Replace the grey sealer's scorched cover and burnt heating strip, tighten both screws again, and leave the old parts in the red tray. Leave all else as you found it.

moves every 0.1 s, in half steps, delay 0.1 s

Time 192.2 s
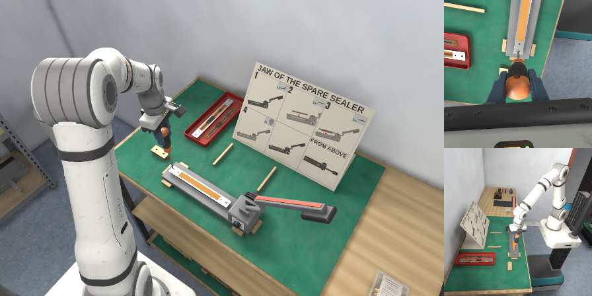C552 R450694413503600499443501418031e447580338

R500506500501618501500
R499506501501618499500
R499506501501618499500
R500506500501618501500
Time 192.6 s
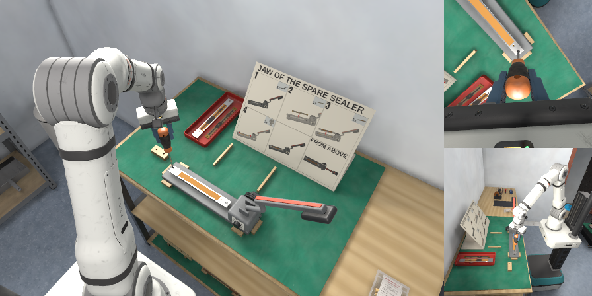C552 R450694413502600497400501490031e448580339

R500506500501618501500
R500506500503616500500
R497506500503616500500
R500506500503618500500
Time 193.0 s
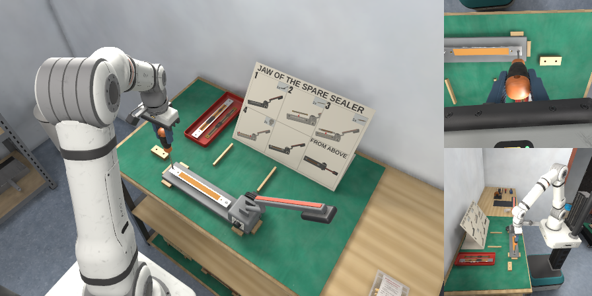C552 R450694413499600498428501569031e448580339

R499506501501618501500
R499506501501618501500
R500506500503618500500
R500506500503618500500
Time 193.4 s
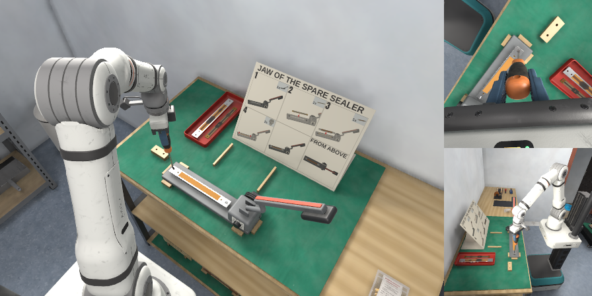C552 R450694413498600499507501600031e448580338

R500506500501618501500
R499506501501618501500
R499506501501616499500
R499506501501608499500
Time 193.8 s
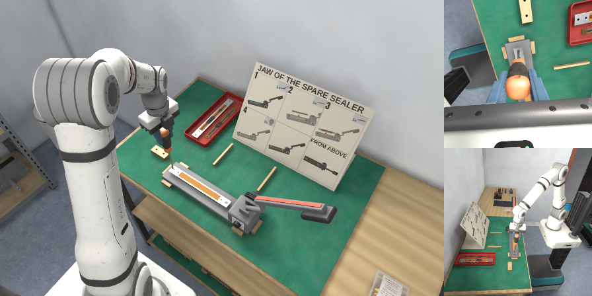C552 R450694413499600501587500550031e448579337

R500506500501570501500
hold
R500506500500506500500
hold
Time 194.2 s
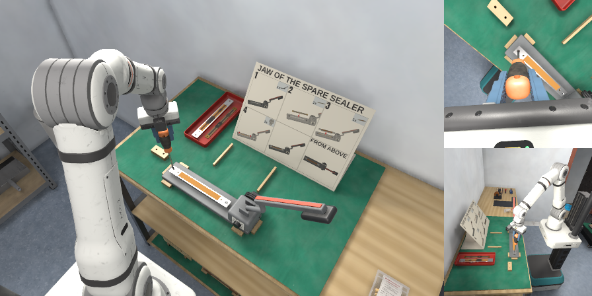C552 R450694413499600502598500522031e448579337

hold
R500498500
R499490499500494500500
R499490499500452500500
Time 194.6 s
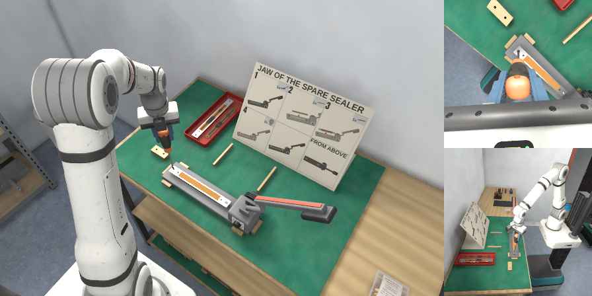C552 R450693413499600502596500528031e448579337

R500494500500408500500
R500498503499390501500
R499500501499386501500
R500500500500384500500
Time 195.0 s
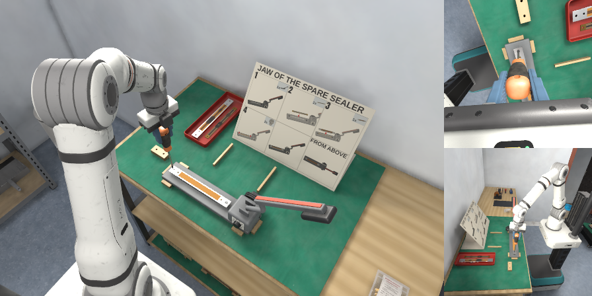C552 R450693413498600501554501584031e448579337

R501498499500384500500
R501498499497386500500
R500500500497386500500
R500500500499384501500
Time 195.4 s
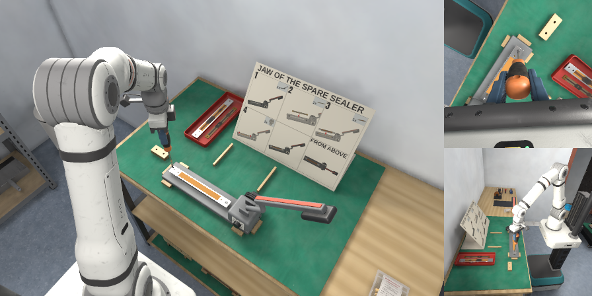C552 R450693413498600498471501596031e448580338

R500500500500384500500
R500500500500384500500
R499500499497384500500
R500498500497386500500
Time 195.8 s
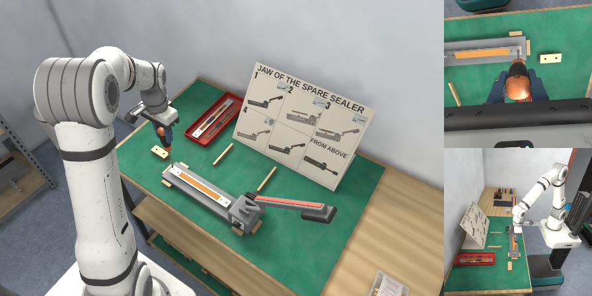C552 R450693413500600497408501539031e448580338

R500498500500386500500
R500500500500384500500
R499500499497384500500
R500500500497384500500
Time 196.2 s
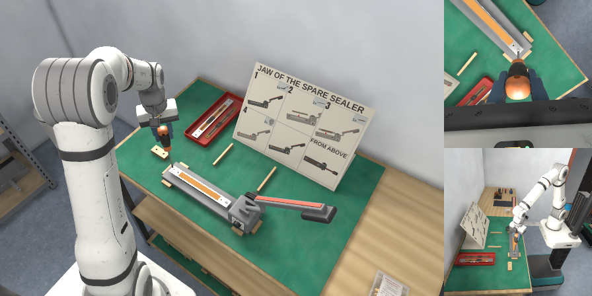C552 R450693413502600498411501455031e447580338

R500498500500386500500
R501498499500386500500
R500498500499384501500
R500500500499384501500
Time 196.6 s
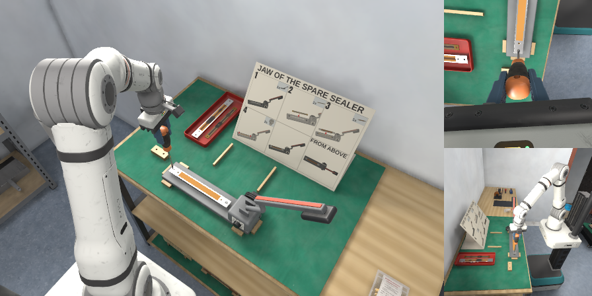C552 R450693413502600500488500401031e447579337

R500502500500392500500
R500508497500434500500
R500512500500484500500
R501510501500544500500
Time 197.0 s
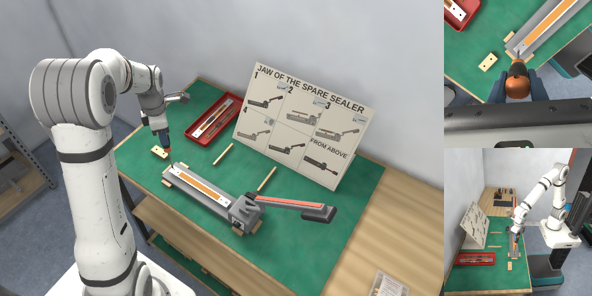C552 R450694413503600501526500403031e447579337

R500506500501592501500
R500506500503612500500
R500506500503616500500
R499506501500618500500
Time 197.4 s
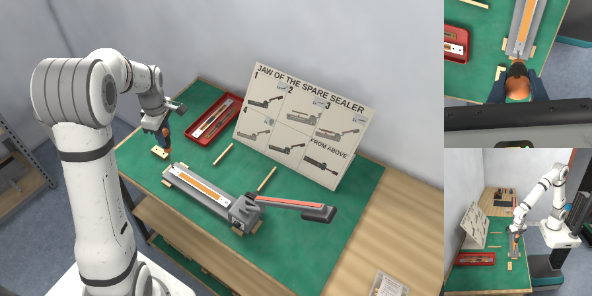C552 R450694413503600499453501412031e447580338

R499506501501618501500
R500506500503618500500
R500506500503618500500
R500506500501618501500
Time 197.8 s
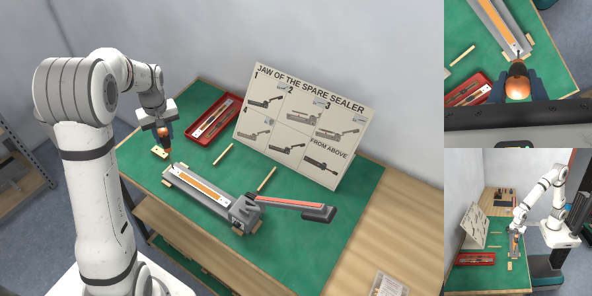C552 R450694413502600498402501480031e448580339

R500506500501618501500
R500506500501618501500
R499506501501616501500
R499506501500616500500
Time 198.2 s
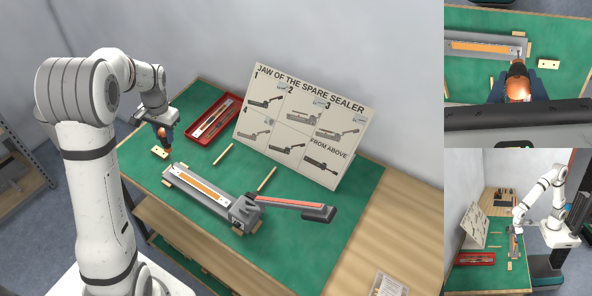C552 R450694413499600498421501561031e448580339

R499506501501618499500
R500506500503618500500
R500508500503618500500
R500508500503618500500
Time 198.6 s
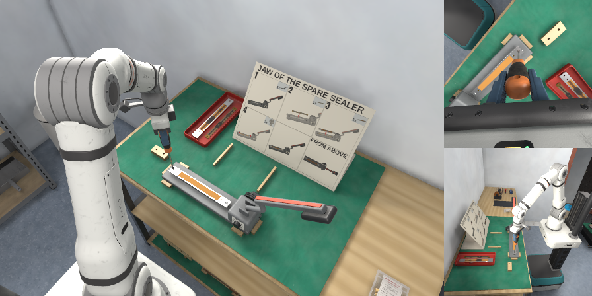C552 R450694413498600499496501600031e448580339

R500508500503618500500
R500508500503618500500
R499508501501616501500
R499508501500616500500
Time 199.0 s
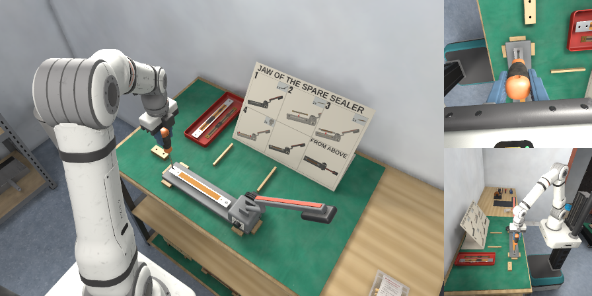C552 R450694413499600501581500559031e448579338

R499508501500610500500
R500508500501570501500
R500506500501526501500
hold
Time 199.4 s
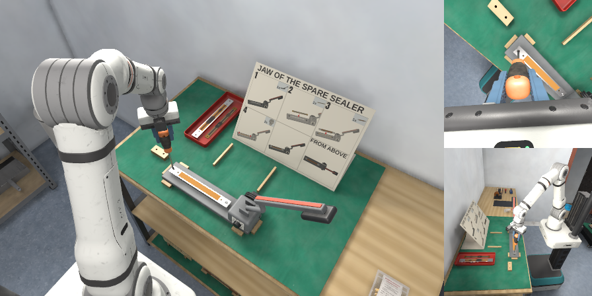C552 R450694413499600502598501522031e448579337

hold
R497498500
R497490500500494500500
R499490501500452500500
R500494500500408500500
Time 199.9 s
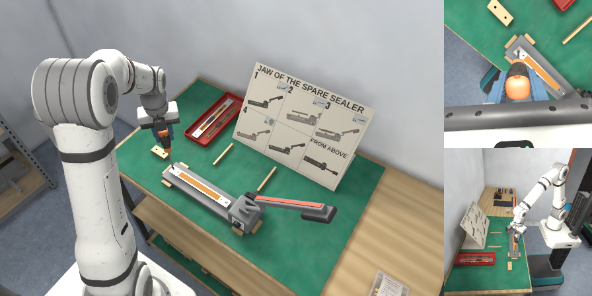C552 R450693413499600502596500528031e448579337

R501498499499390501500
R500498500499386501500
R500500500499384501500
R500500500499384499500
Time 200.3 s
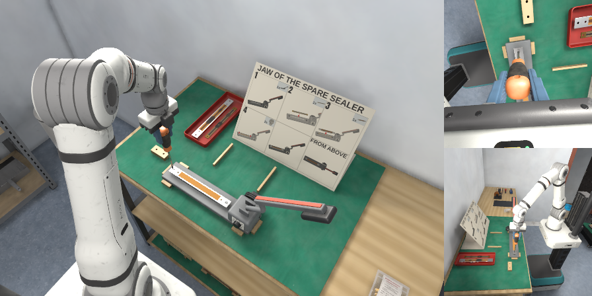C552 R450693413498600501544501590031e448579337

R500500500499386499500
R500500500499386501500
R500500500499384501500
R501500499499384501500
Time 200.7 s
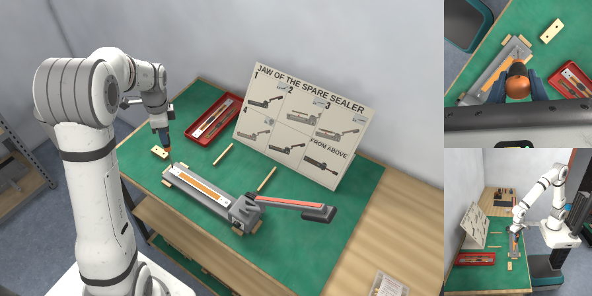C552 R450693413498600498461501592031e448580338

R499498499500384500500
R500498500500384500500
R500500500499386499500
R500500500497386500500
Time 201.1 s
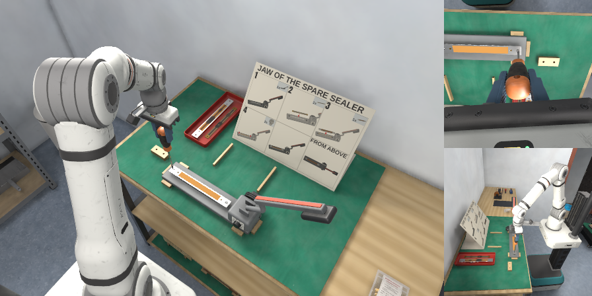C552 R450693413500600498404500529031e448580338

R500498500497384500500
R500498500500384500500
R500500500500384500500
R500500500500386500500
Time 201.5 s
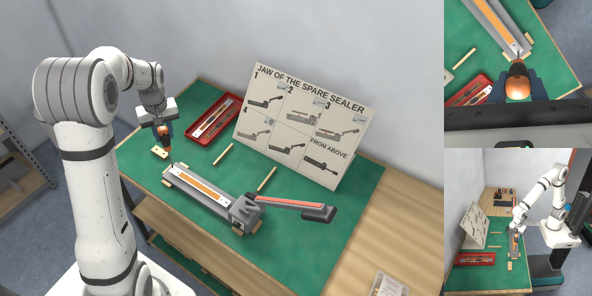C552 R450693413502600498416501445031e447580338

R500500500499386501500
R501498499497384500500
R501498499499384499500
R500500500500392500500
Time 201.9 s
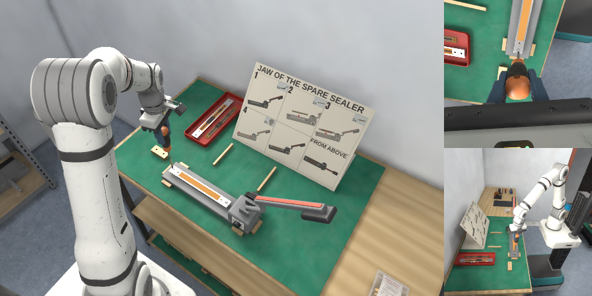C552 R450693413503600500488500401031e447579337

R499508499500432500500
R500514500500484500500
R500512500500546500500
R500506500501592501500
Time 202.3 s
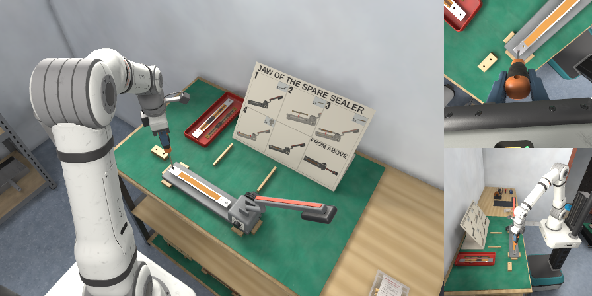C552 R450694413503600501522500402031e447580338

R500506500501612501500
R500506500501616501500
R500506500501618501500
R500506500501618501500
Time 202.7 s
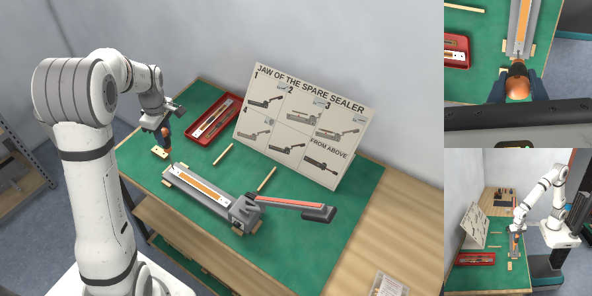C552 R450694413503600499435501424031e447580339

R499506501501618501500
R499506501501618499500
R499506501503618500500
R500506500503618500500
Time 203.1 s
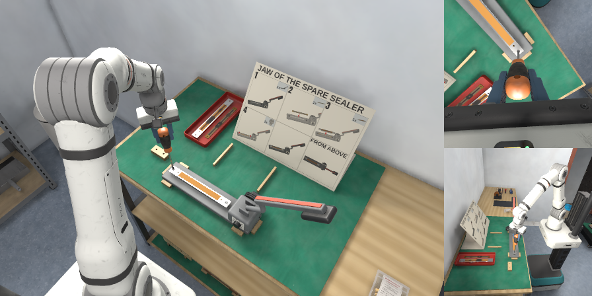C552 R450694413502600497401501490031e448580339

R500506500501618501500
R500506500501618501500
R500506500503618500500
R499506501503616500500
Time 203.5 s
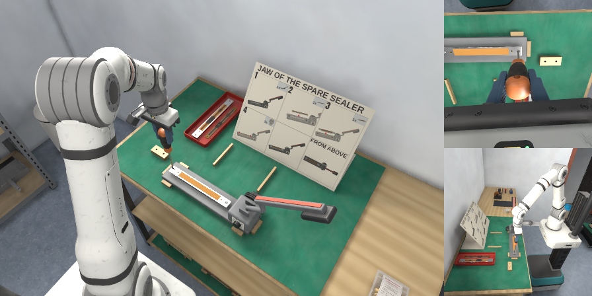C552 R450694413499600498428501570031e448580339

R499506501500616500500
R499506501501618501500
R500506500503618500500
R500506500503618500500
